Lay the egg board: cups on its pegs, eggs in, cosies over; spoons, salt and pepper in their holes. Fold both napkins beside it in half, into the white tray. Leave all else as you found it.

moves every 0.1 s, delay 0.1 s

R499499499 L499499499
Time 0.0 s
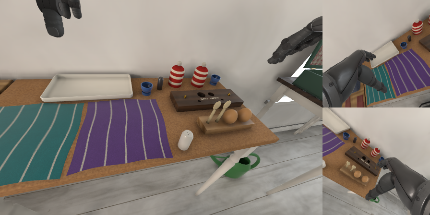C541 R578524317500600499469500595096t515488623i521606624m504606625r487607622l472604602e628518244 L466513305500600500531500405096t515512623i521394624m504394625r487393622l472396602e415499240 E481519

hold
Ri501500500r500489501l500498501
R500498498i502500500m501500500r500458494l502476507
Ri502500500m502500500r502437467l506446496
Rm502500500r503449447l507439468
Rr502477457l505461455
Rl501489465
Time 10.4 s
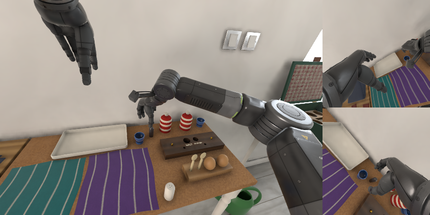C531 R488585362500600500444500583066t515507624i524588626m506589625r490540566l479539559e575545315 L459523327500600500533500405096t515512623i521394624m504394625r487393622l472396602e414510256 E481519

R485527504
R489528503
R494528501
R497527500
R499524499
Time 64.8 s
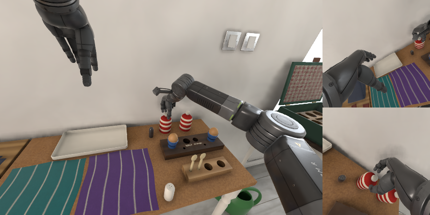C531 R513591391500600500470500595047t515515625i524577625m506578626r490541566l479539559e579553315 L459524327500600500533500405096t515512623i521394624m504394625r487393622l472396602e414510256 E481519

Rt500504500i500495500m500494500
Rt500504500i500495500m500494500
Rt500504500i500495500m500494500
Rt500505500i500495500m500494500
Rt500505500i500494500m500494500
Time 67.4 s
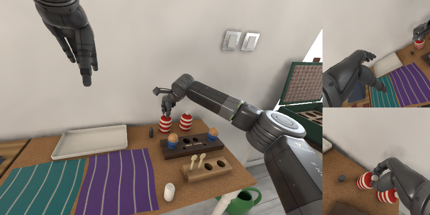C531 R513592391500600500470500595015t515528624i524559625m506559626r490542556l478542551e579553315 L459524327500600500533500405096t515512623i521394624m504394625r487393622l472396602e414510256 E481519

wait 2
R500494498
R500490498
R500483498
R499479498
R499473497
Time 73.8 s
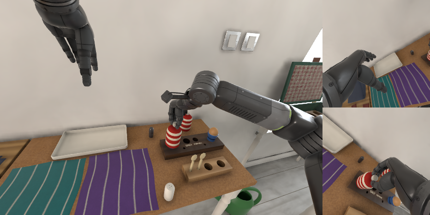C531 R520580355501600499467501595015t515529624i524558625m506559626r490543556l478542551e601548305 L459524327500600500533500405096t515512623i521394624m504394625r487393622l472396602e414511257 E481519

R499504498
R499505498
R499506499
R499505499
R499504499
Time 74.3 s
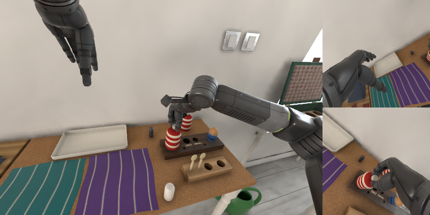C531 R520583355501600499467501595015t515529624i524558625m506559626r490543556l478542551e601549305 L459524327500600500533500405096t515512623i521394624m504394625r487393622l472396602e414510257 E481519

R500503498
hold
R499499499
R499499499500500500500
hold
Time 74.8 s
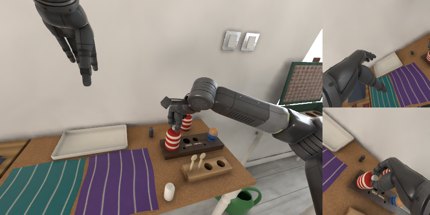C531 R520584356500600500467501595015t515529624i524558625m506559626r490543556l478542551e601550305 L459524327500600500533500405096t515512623i521394624m504394625r487393622l472396602e414510257 E481519

Rt502513497i498494498
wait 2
R500499499t501511497i499494498m500494498
Rt500505499i500497499m500497499
Rt500499500i500501500m500501500
hold
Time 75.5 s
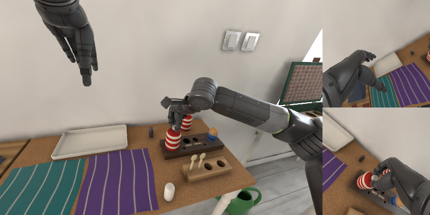C531 R520584355500600500467501595018t515527625i524560626m506560626r490543556l478542551e601550305 L459524327500600500533500405096t515512623i521394624m504394625r487393622l472396602e414510257 E481519

Rt500499500i500502500m500502500
Rt500498500i500502500m500502500
Rt500496500i500504500m500504500
Rt500492500i500511500m500511500r500499502l500499501
Rt500491500i500513500m500513500r500498506l501498505
Rt500495500r500499504l500499504
Rl500499503
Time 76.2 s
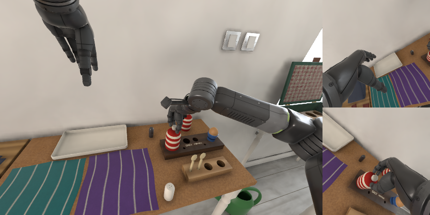C531 R520584355500600500467501595039t515519625i524573626m506573626r490541560l478540554e601550304 L459524327500600500533500405096t515512623i521394624m504394625r487393622l472396602e414510256 E481519

Rr500500502l500500502
hold
Rr500500502l501500502
Rr500500502
Rr500500502l500500502
Rr500500502l500500502
hold
R499497499r500499501
R499493499
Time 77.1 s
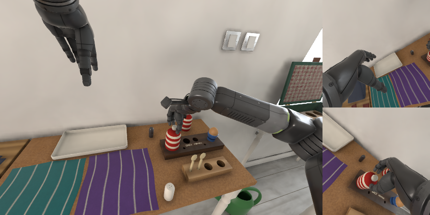C531 R520584355500600500467501595042t515518625i524575626m506576626r490541565l478540559e601550304 L459524327500600500533500405096t515512623i521394624m504394625r487393622l472396602e414510256 E481519

R499487499r500499501
R500481499
R501478502
R506480510500502500500
R510485519500504500500
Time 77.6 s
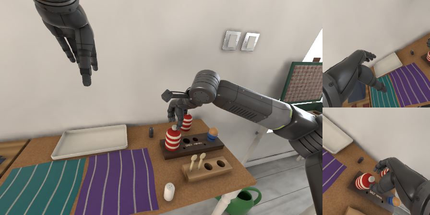C531 R521577356500600500467501595042t515518625i524575626m506576626r490540566l478540559e600547305 L459523327500600500533500405096t515512623i521394624m504394625r487393622l472396602e414510256 E481519

R515492528500505500500
R517498532501506500500
R518502534501506500500
R518502534501506500500
R518502533500506500500e493498504
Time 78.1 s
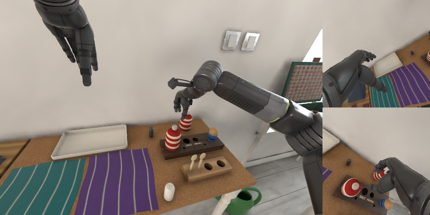C531 R529575372500600500476500597042t515518625i524575626m506576626r490540566l478540559e598548306 L459524327500600500533500405096t515512623i521394624m504394625r487393622l472396602e414510256 E481519

R518502533501506500500
R518501533501506500500
R518502533501507500500
R518504533501508500500
R516509530501507500500
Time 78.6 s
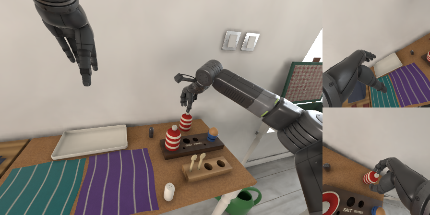C531 R538577389500600499487501599042t515518625i524575626m506576626r490540566l478540559e593548309 L459524327500600500533500405096t515512623i521394624m504394625r487393622l472396602e414510256 E481519

R512517522500504499500
R508523514
R504525506
R501521502
R500516499
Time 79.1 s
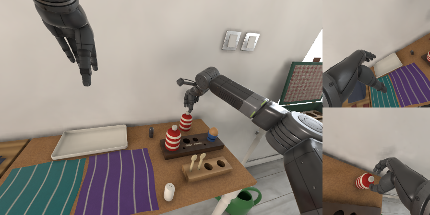C531 R543587398501600499492501600042t515518625i524575626m506576626r490540566l478540559e591552310 L459524327500600500533500405096t515512623i521394624m504394625r487393622l472396602e414510256 E481519

R499510499
R500505498
hold
hold
R499498499
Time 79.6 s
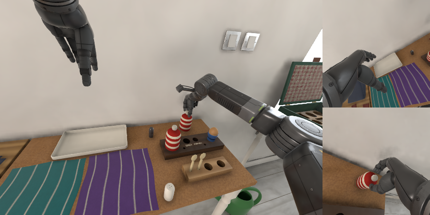C531 R543591398500600499492501600042t515518625i524575626m506576626r490540566l478540559e592554310 L459523327500600500533500405096t515512623i521394624m504394625r487393622l472396602e414510256 E481519

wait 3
Rt500505500i500496500m500495500
Rt500506500i500494500m500494500
Rt500506500m500494500
Rt500505500i500494500m500494500
Rt500505500i500494500m500494500
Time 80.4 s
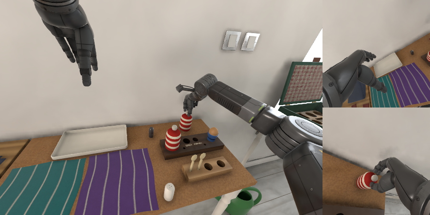C531 R543591398500600499492501600029t515524625i524569626m506569626r490540566l478540559e591554310 L459524327500600500533500405096t515512623i521394624m504394625r487393622l472396602e414510256 E481519

Rt500505500i500494500m500494500
Rt500505500i500494500m500494500
Rt500505500i500494500m500494500
Rt500501500i500494500
Rt500503499i500498499m500498499
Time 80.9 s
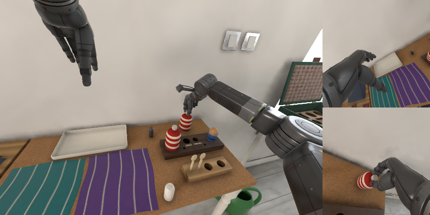C531 R543591398500600499492501600017t515528625i524560626m506561627r490540566l478540559e591554310 L459524327500600500533500405096t515512623i521394624m504394625r487393622l472396602e414510256 E481519

Rt500509498i499498499m500497498r500500499l501500499
Rt501514496i499497498m500495497r500500497l501500497
Rt501515496i499495498m500494497
Rt501513496i499494498r500500497
Rm499493497r500500497l501500498
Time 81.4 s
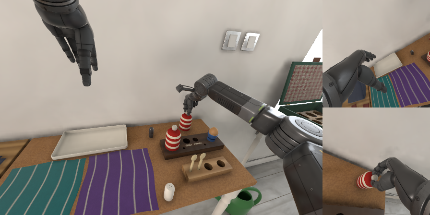C531 R543591398500600499492501600015t515530625i524561625m507561626r490540563l479540557e591554310 L459524327500600500533500405096t515512623i521394624m504394625r487393622l472396602e414510256 E481519

Rl501500498
Rr500500497l500500498
Rr500500497l500500498
R499495498
R499491498r500501497l500501498
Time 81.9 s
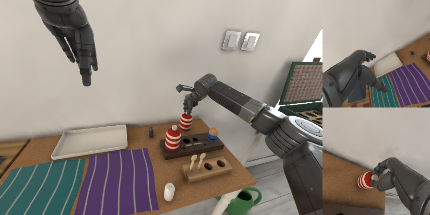C531 R543591398500600499492501600015t515530624i524561625m506561625r490540559l479540554e591554310 L459524327500600500533500405096t515512623i521394624m504394625r487393622l472396602e414510256 E481519

R500486498e499492499
R500482498
R500476498501501500500r500501499l500501499
R499472497
R500467498
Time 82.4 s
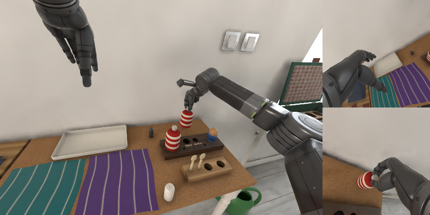C531 R543582398500600500493500600015t515530624i524561625m506561625r490541557l478541552e591550310 L459524327500600500533500405096t515512623i521394624m504394625r487393622l472396602e414511256 E481519

R500465497r500502499
R501464496
R503465494
R507467490
R513471485
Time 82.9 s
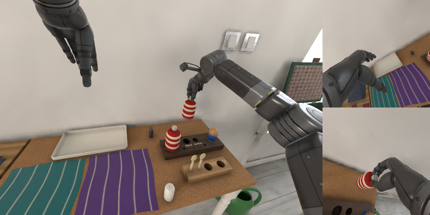C531 R544566396500600500493500600015t515530624i524561625m506561625r490543556l478542551e589543310 L459524327500600500533500405096t515512623i521394624m504394625r487393622l472396602e414511256 E481519

R518479480e520492487
R521487476500500501500e526497485
R523494474
R524498474
R524499475
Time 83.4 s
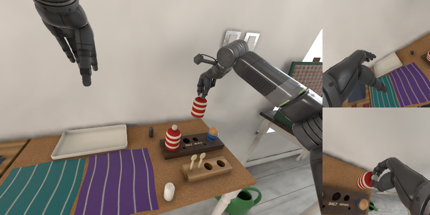C531 R555560385499600501493499600015t515530624i524561625m506561625r490543556l478542551e602542303 L459523327500600500533500405096t515512623i521394624m504394625r487393622l472396602e414510256 E481519

R524499474
R523500475
R521499477
R518499480
R516499482
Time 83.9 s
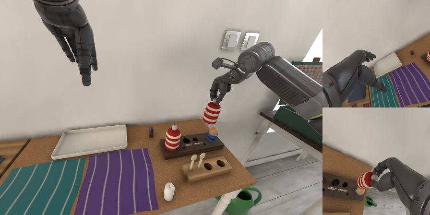C531 R567560373499600501493499600015t515530624i524561625m506561625r490543556l478542551e614546293 L459523327500600500533500405096t515512623i521394624m504394625r487393622l472396602e414510256 E481519

R512499486
R509499489
R505499493
hold
hold
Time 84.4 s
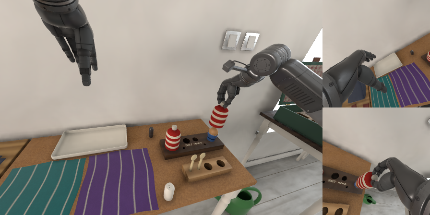C531 R571560369499600500493500600015t515530624i524561625m506561625r490543556l478542551e617547290 L459523327500600500533500405096t515512623i521394624m504394625r487393622l472396602e414510256 E481519

hold
hold
hold
Rt500512497m500494498
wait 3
R499501498
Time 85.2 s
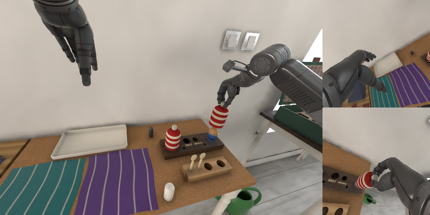C531 R571560369499600500493500600015t515530624i524560625m506561626r490543556l478542551e617547290 L459523327500600500533500405096t515512623i521394624m504394625r487393622l472396602e414510256 E481519

R499503498
R499505498
R499505499
R499505499
R500504498
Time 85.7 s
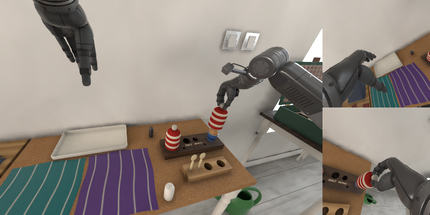C531 R571563369499600500493500600015t515530624i524560625m506561626r490543556l478542551e618548289 L459523327500600500533500405096t515512623i521394624m504394625r487393622l472396602e414510256 E481519

R500505498
R500505498
R499505499
R499504499
R499504499
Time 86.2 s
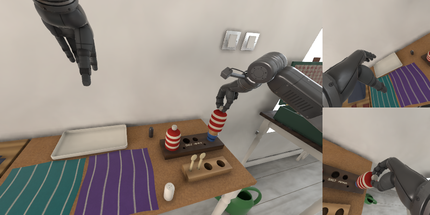C531 R571566369499600500493500600015t515530624i524560625m506561626r490543556l478542551e619549288 L459523327500600500533500405096t515512623i521394624m504394625r487393622l472396602e414510256 E481519

R499504498
R499505498
R499505498
R500505499
R500504499
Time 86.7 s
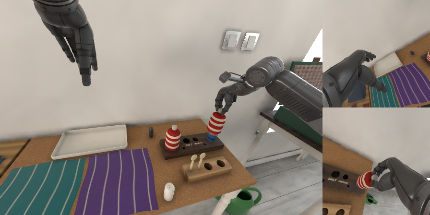C531 R571569369499600500493500600015t515530624i524560625m506561626r490543556l478542551e619550288 L459523327500600500533500405096t515512623i521394624m504394625r487393622l472396602e414510256 E481519

R499504499
R499504498
R499505498
R499505499e501498499
R499505499
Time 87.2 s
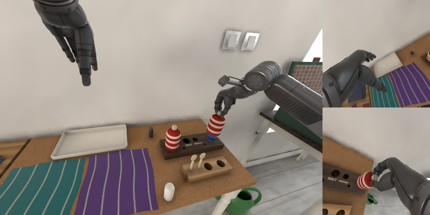C531 R571572369499600500493500600015t515530624i524560625m506561626r490543556l478542551e620551287 L459523327500600500533500405096t515512623i521394624m504394625r487393622l472396602e414510256 E481519

R500504499
R500504498
R500504499
R499504499
R499505499
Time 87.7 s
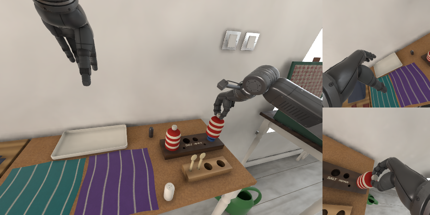C531 R571575369499600500493500600015t515530624i524560625m506561626r490543556l478542551e621551286 L459523327500600500533500405096t515512623i521394624m504394625r487393622l472396602e414510256 E481519

R499505498
R500505498
R500504499
R499504499
R499504499
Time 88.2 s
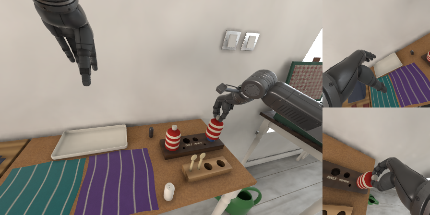C531 R571578369499600500493500600015t515530624i524560625m506561626r490543556l478542551e621552286 L459523327500600500533500405096t515512623i521394624m504394625r487393622l472396602e414510256 E481519

R499505499
R500504499
R499504498
R499504498
R499505499
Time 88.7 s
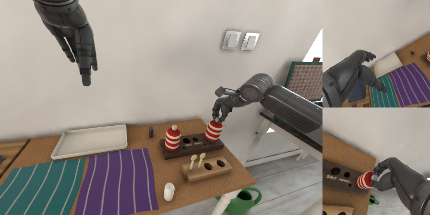C531 R571581369499600500493500600015t515530624i524560625m506561626r490543556l478542551e622553285 L459523327500600500533500405096t515512623i521394624m504394625r487393622l472396602e414510256 E481519

R500505499
R500505499
R499504499
hold
R499498499
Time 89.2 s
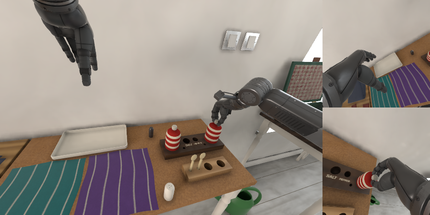C531 R570584369499600500493500600015t515531624i524560625m506561626r490543556l478542551e622554285 L459523327500600500533500405096t515512623i521394624m504394625r487393622l472396602e414510256 E481519

hold
hold
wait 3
R500499498t501511497m500494498
Rt501505499i499497499m500497499
Rt500499500i500501500m500501500
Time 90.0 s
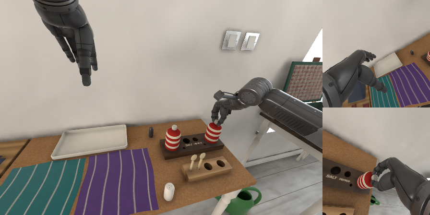C531 R571584369499600500493500600015t515530625i524560625m506561626r490543556l478542551e622554285 L459523327500600500533500405096t515512623i521394624m504394625r487393622l472396602e414510256 E481519

Rt500499500
Rt500499500i500502500m500502500
Rt500498500i500502500m500502500
Rt500496500i500504500m500504500
Rt500493500i500509500m500509500r500498504l500499501
Rt500495500r500499504l501498505
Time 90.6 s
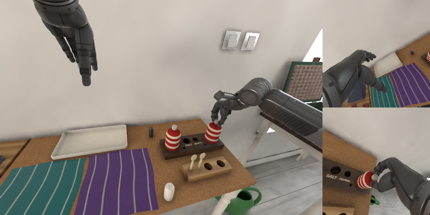C531 R571584369499600500493500600027t515525625i524566625m506567626r490542557l478541552e622554285 L459523327500600500533500405096t515512623i521394624m504394625r487393622l472396602e414510256 E481519

Ri500505500m500505500r500498507l500499504
Rl500499503
R499498499r499500503l500500502
Rr500500502
Rr500500502l501500502
hold
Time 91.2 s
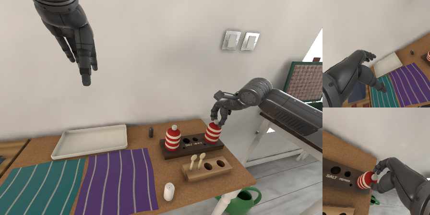C531 R571584369499600500493500600035t515522625i524571625m506572626r490541565l479540558e622554285 L459523327500600500533500405096t515512623i521394624m504394625r487393622l472396602e414510256 E481519

Rr500500502l500500502
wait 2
R499494499l501499501
R499489499
R499483499
R499480497
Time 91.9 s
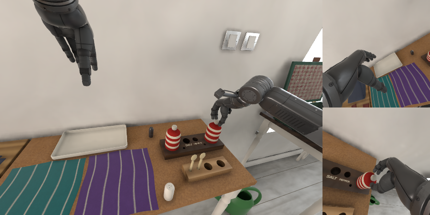C531 R570581369499600500493500600035t515522625i524571625m506572626r490540566l479539560e621553285 L459523327500600500533500405096t515512623i521394624m504394625r487393622l472396602e413510256 E481519

R495479492
R490481485500498500500
R484488476500496500500
R482496471500496499500
R480501468500496500500
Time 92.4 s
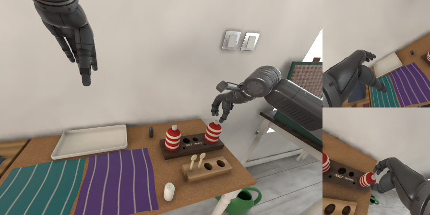C531 R565574361500600501489499599035t515522625i524571625m506572626r490540566l479539560e622552284 L459523327500600500533500405096t515512623i521394624m504394625r487393622l472396602e414510256 E481519

R480502468500496500500
R480502468500495500500
R480501468500495500500
R480501468500496500500
R480502468499496500500
